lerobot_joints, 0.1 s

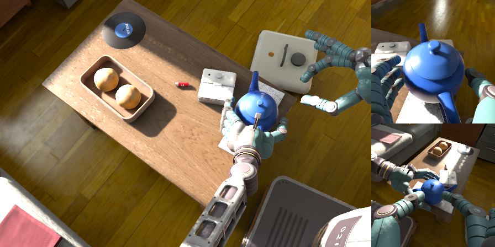R joints 85 39 7 143 100 45 -121, 369 -404 785, 75 27 -60, 35 -94 2, 45, tips 0 -38 232, 37 164 206, 0 35 235, -37 164 206. L joints 26 105 33 100 -8 -15 -16, 490 -346 561, 14 -81 -57, -98 -17 0, 178, tips 0 104 231, 37 -98 235, 0 -102 235, -37 -99 235. Torso joints 65. Camera 460 158 1727, 20 -29 -93, -89 -44 -5
{"right_j1.pos": 84.8, "right_j2.pos": 39.0, "right_j3.pos": 7.2, "right_j4.pos": 143.3, "right_j5.pos": 100.0, "right_j6.pos": 45.1, "right_j7.pos": -120.9, "right_grip.pos": 22, "right_thumb_x.pos": 0.0, "right_thumb_y.pos": -37.9, "right_thumb_z.pos": 231.9, "right_index_x.pos": 36.8, "right_index_y.pos": 164.1, "right_index_z.pos": 206.2, "right_middle_x.pos": 0.0, "right_middle_y.pos": 35.0, "right_middle_z.pos": 234.6, "right_ring_x.pos": -36.8, "right_ring_y.pos": 164.1, "right_ring_z.pos": 206.2, "left_j1.pos": 26.5, "left_j2.pos": 104.9, "left_j3.pos": 32.9, "left_j4.pos": 100.0, "left_j5.pos": -8.4, "left_j6.pos": -15.3, "left_j7.pos": -16.4, "left_grip.pos": 88, "left_thumb_x.pos": 0.0, "left_thumb_y.pos": 104.0, "left_thumb_z.pos": 231.5, "left_index_x.pos": 36.8, "left_index_y.pos": -98.3, "left_index_z.pos": 234.7, "left_middle_x.pos": 0.0, "left_middle_y.pos": -102.4, "left_middle_z.pos": 234.5, "left_ring_x.pos": -36.8, "left_ring_y.pos": -99.0, "left_ring_z.pos": 234.7, "t1.pos": 65.2}

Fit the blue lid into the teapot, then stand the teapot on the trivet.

{"right_j1.pos": 84.8, "right_j2.pos": 39.0, "right_j3.pos": 7.2, "right_j4.pos": 143.3, "right_j5.pos": 100.0, "right_j6.pos": 45.1, "right_j7.pos": -120.9, "right_grip.pos": 22, "right_thumb_x.pos": 0.0, "right_thumb_y.pos": -38.0, "right_thumb_z.pos": 231.8, "right_index_x.pos": 36.9, "right_index_y.pos": 163.8, "right_index_z.pos": 206.1, "right_middle_x.pos": 0.0, "right_middle_y.pos": 35.6, "right_middle_z.pos": 234.5, "right_ring_x.pos": -36.9, "right_ring_y.pos": 163.8, "right_ring_z.pos": 206.1, "left_j1.pos": 27.5, "left_j2.pos": 102.3, "left_j3.pos": 32.6, "left_j4.pos": 103.4, "left_j5.pos": -8.0, "left_j6.pos": -16.0, "left_j7.pos": -16.2, "left_grip.pos": 97, "left_thumb_x.pos": 0.0, "left_thumb_y.pos": 113.0, "left_thumb_z.pos": 232.5, "left_index_x.pos": 36.9, "left_index_y.pos": -110.3, "left_index_z.pos": 234.7, "left_middle_x.pos": 0.0, "left_middle_y.pos": -114.4, "left_middle_z.pos": 234.5, "left_ring_x.pos": -36.9, "left_ring_y.pos": -110.2, "left_ring_z.pos": 234.5, "t1.pos": 65.2}
